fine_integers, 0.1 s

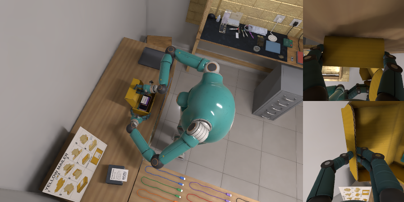R 526 -15 194, 88 2 -48, -48 2 -88, 0, tips 0 -7 143, 12 6 146, -12 6 146. L 446 90 41, 1 -84 -54, 100 1 0, 126, tips 0 79 143, 12 -76 145, -12 -78 144. Base. Camera 199 719 1510, 12 -46 -88, -95 -32 4
52641,-1507,19386,-15547,15611,-9072,0,0,-747,14345,1152,604,14569,-1152,629,14636,44574,9022,4146,16065,16189,-8822,12610,0,7855,14315,1151,-7591,14492,-1152,-7805,14397,0,0,0

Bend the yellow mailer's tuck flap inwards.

48922,-1585,20430,-16004,16026,-8722,0,0,1953,12745,1151,-1696,13269,-1152,-1671,13236,44582,8872,4090,16087,16185,-8800,12188,0,4490,15103,1152,-5009,15084,-1151,-5137,15083,-8,6,-1
